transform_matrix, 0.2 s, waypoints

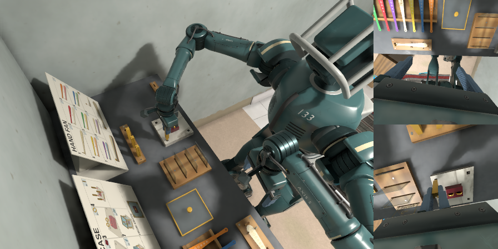R 473 -215 886, 1 0 -100, 19 -98 0, 13. L 307 172 1070, 0 0 -100, 0 -100 0, 110. Base. Camera 622 386 1768, -22 -55 -81, -95 32 4
right matrix: 0.981 0.193 0.011 0.473 0.193 -0.981 0.000 -0.215 0.011 0.002 -1.000 0.886; gripper: 0.013
left matrix: 1.000 0.001 0.000 0.307 0.001 -1.000 -0.001 0.172 0.000 0.001 -1.000 1.070; gripper: 0.110
base: 0.000 0.000 0.000

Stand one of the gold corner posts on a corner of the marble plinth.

right matrix: 0.979 0.202 0.003 0.474 0.202 -0.979 -0.004 -0.216 0.002 0.004 -1.000 0.879; gripper: 0.008
